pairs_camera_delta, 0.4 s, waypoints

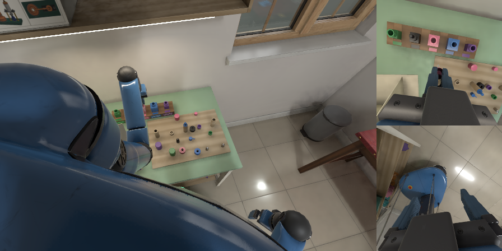R 304 398 647, 0 51 86, 82 49 -29, 94. L -252 -128 855, -3 32 95, 98 -18 10, 11. Base. Head 30 59. Camera 891, 0 -51 -86

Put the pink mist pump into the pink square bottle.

R: position x=+0 y=+0 z=+0 | L: position x=-45 y=-51 z=+53 rotation rx=-0.2 ry=-0.1 rz=+0.0 grip=-4 | base forward=+0 left=+0 turn_left=+0.0
